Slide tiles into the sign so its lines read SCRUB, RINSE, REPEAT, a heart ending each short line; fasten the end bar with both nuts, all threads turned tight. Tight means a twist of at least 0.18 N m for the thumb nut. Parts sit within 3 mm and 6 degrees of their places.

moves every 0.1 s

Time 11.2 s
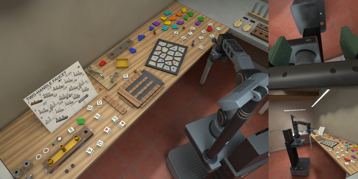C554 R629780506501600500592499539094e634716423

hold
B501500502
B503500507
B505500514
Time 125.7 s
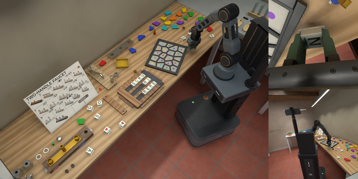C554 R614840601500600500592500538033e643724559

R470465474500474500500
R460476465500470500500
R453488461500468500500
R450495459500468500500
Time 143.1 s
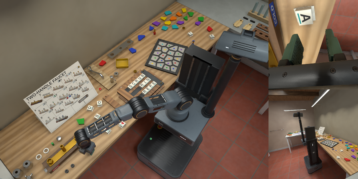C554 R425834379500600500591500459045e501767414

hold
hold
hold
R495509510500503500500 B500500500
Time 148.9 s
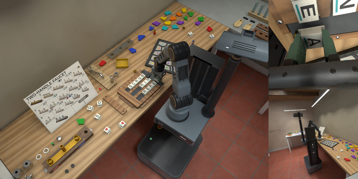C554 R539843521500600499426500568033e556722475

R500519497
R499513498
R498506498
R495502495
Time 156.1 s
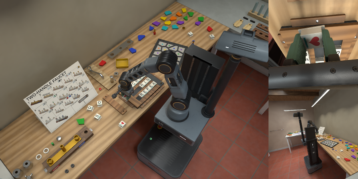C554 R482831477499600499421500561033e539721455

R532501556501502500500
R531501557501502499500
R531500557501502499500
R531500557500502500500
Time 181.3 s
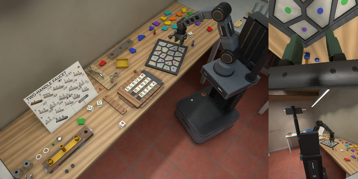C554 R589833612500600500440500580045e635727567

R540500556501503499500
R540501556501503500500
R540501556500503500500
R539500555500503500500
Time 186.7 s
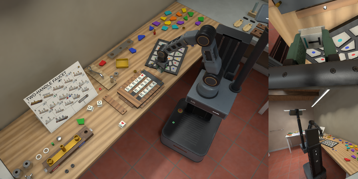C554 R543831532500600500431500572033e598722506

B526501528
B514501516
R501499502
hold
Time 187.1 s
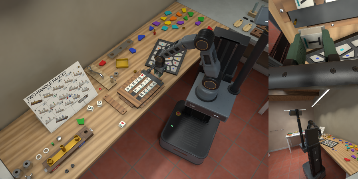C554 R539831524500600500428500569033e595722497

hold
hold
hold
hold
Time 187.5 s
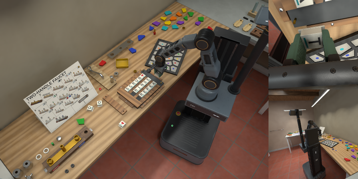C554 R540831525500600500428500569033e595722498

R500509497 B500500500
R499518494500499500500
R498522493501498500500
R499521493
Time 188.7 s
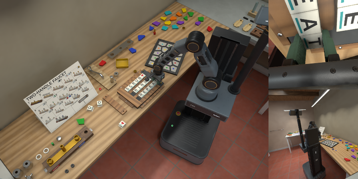C554 R537847519500600501427499568033e583728500

R485500483
R487500485500499500512
R492499491
hold
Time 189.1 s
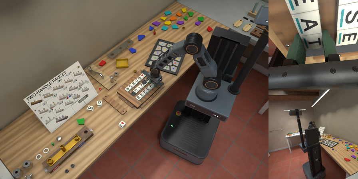C554 R532847513500600501426499568033e580729497

hold
hold
hold
hold
hold
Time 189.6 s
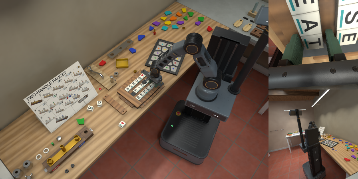C554 R531847513500600501426499567045e580729497

R500493500
R499484499500502500500
R493473490500509500500
R486468478499516500500
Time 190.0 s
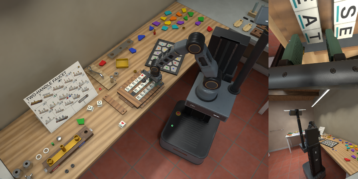C554 R530841512500600501430499571045e584727495

R476475463499522500500
R469486453499525500500
R465496448500526499500
R465499447500526500500
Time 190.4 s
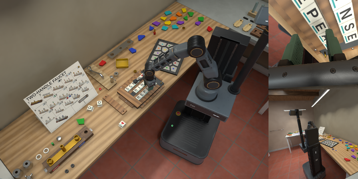C554 R518833494501600501459499591045e582727488

R465500447499526500500
R465501447499526500500
R465501447499526500500
R465501446499526501500
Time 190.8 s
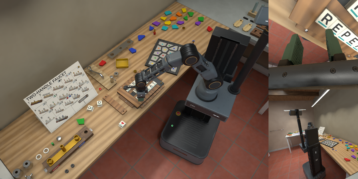C554 R503833472501600501495499600045e572734479

R465501446499526501500
R465501447499526500500
R464501447499526500500
R464501447500526500500
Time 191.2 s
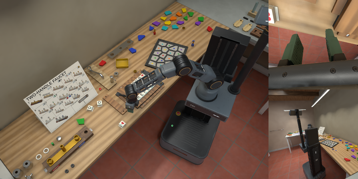C554 R490833452501600500529500596045e562746468

R466503450500525500500
R470506456499522500500
R479510470499516501500
R489512484500510501500
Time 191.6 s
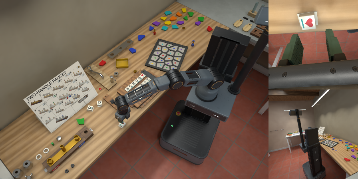C554 R476835431501600500561499579045e554766459

R495509494500505501500
R498504498
hold
hold
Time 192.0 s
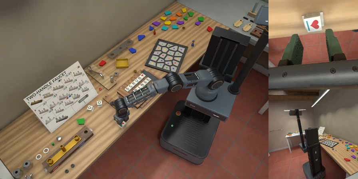C554 R475837430500600500564500576045e553769458

R499511502
R499523503500499500500
R499528502
R500524501500499500493
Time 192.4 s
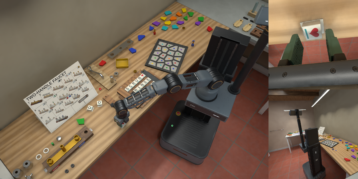C554 R474845430500600500564500577045e552773458

R500515501
R500508500
hold
hold
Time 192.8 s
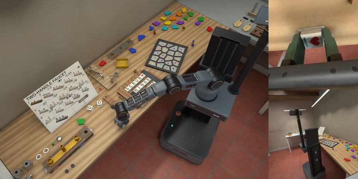C554 R474849431500600500563500577038e551775458

R500500500500500500484
hold
hold
hold
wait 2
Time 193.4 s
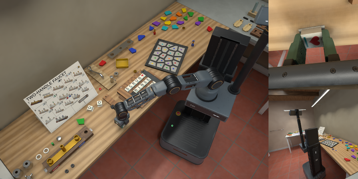C554 R474849430500600500563500577033e551775458

R500492500
R501483502500499500500
R505469510500493500500
R511461520500487500500
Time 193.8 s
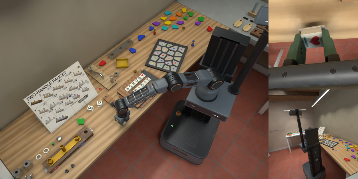C554 R476840433500600500558500581033e553769459

R519464535500481500500
R526474548500478500500
R529486556500477499500
R530495558500477499500
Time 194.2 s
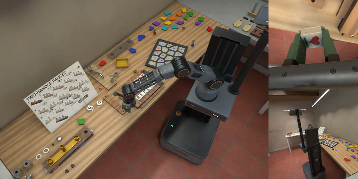C554 R487831453500600499530501595033e561747469

R531500559501477500500
R531501559501477500500
R531500559501477500500
R530500559501477500500
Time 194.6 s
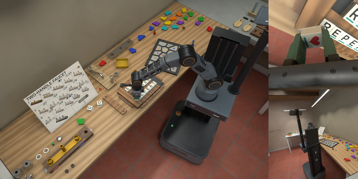C554 R500831478500600500496500600033e570735480

R530500559501476500500
R531501559501476499500
R530501559500477499500
R530500559500477500500
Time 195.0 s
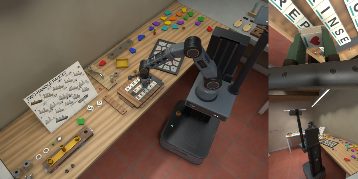C554 R513831502500600499463501593033e579729490

R530501559501477500500
R529503557501477500500
R526511552501478500500
R522519544501480500500
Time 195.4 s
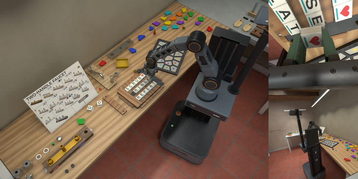C554 R526834525500600499435500576033e584727499

R515522530501485500500
R507517517501491500500
R503510507
hold
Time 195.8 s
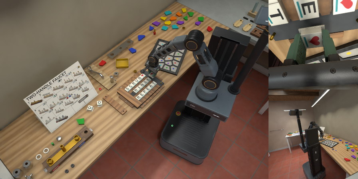C554 R529840531500600500426500568033e583729504

R500500500500500500500
hold
R499501500
R499509499
R499517499500500499500
R500517499
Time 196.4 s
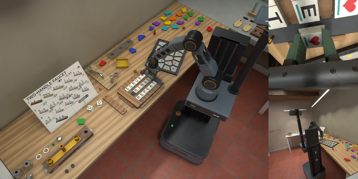C554 R529842531500600500426500568033e580731505

R499513499
R498506497
R495502494
R490501489
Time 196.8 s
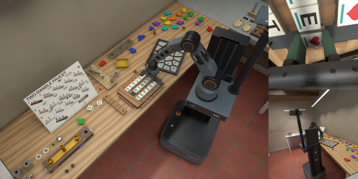C554 R528847530501600500426501568033e578733505

R486501484
R484500483
R487500485500500500512
R492500491
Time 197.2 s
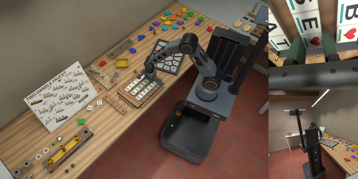C554 R522847524501600500426501568033e575734502

hold
hold
hold
hold
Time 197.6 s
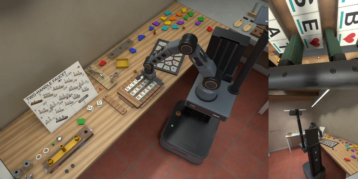C554 R521847522501600500426501568045e575734502

hold
hold
R500491500
R499482498500502500512
R492472487500512500500
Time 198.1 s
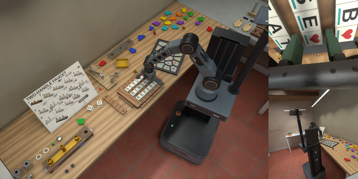C554 R521843522501600500427501569045e577733501

R483468473500523500500
R473476458500531500500
R467489448500535500500
R463497443500536500500
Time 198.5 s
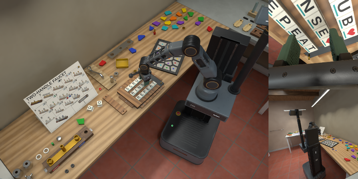C554 R510833506501600501461500592057e576731493

R462500442499536500500
R463501442499536500500
R462501442499536500500
R462501442500536501500
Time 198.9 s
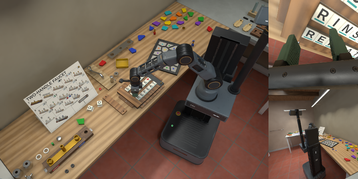C554 R496833485501600500506500600057e567739483

R463501442500536501500
R465504445499534500500
R469507452499530500500
R479512468499522501500
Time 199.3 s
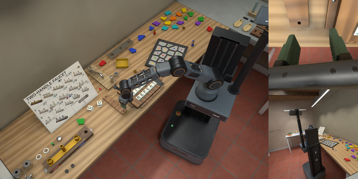C554 R480835459501600500558499582057e557753472

R488513483499514501500
R495509494500507501500
R498504499
R500501500500500500500
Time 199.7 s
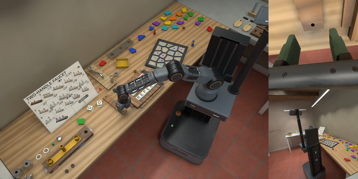C554 R476838455500600500568500573057e554758470

R500500501
hold
hold
hold
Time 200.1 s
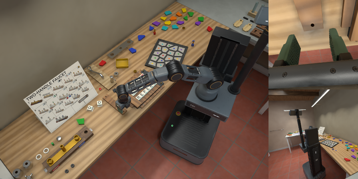C554 R476838455500600500568500573057e554758470

R499512501
R498523501
R499527501
R499523501500500500493
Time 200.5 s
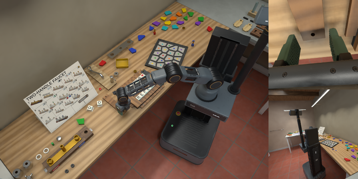C554 R476847455500600500568500573057e552762470

R500516501
R499508500
R500503500
hold
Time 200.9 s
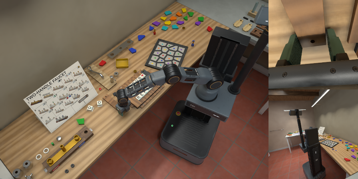C554 R476850455500600500568500573050e551764470

hold
R500499500500500500484
hold
hold
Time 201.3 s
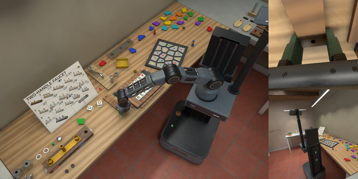C554 R476850455500600500568500573046e551764470

hold
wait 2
R500493500
R502484500
R509470503
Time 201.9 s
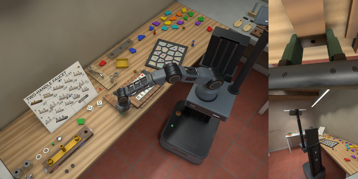C554 R477846456501600500568500573046e552762470

R519461508
R533462514
R545471519500500500500
R553483522
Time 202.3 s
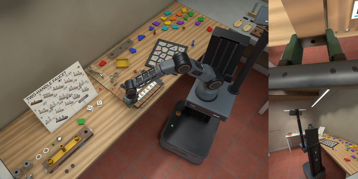C554 R491832462500600499568501573046e563744474

R556493525
R557499528
R555500531
R551500536
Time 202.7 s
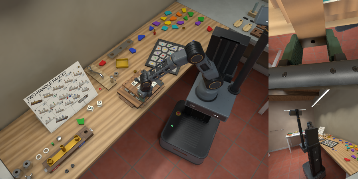C554 R515831473500600499568501574046e579729479

R547500541
R542500546
R538501550501500500500
R535501552
